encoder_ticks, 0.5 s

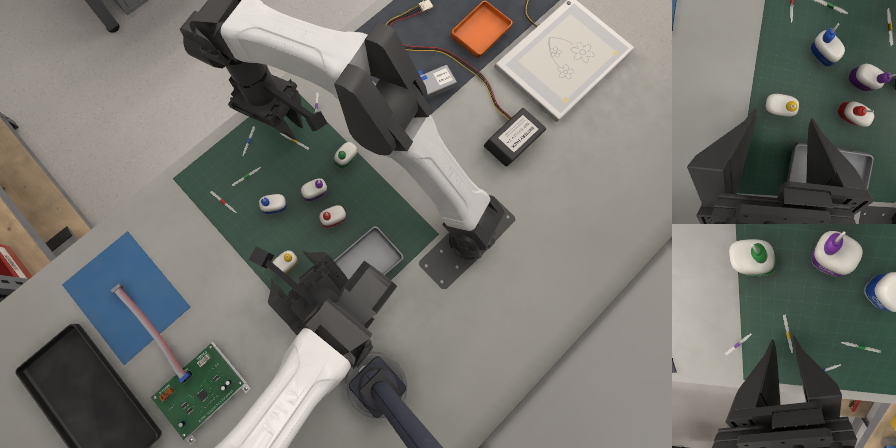R joints 16 47 57 86 90 -1, 426 -199 851, -17 -5 -98, -29 96 0, 24. L joints 81 14 114 45 120 -102, 236 -23 858, 50 -2 -86, -2 -100 1, 68. Camera 125 -22 1556, 16 -15 -97, -68 -73 0
2227,2584,2694,3030,3077,2035,24,2967,2208,3348,2558,3409,885,68

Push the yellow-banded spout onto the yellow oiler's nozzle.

2229,2584,2742,2989,3076,2044,24,2955,2233,3355,2534,3409,881,68
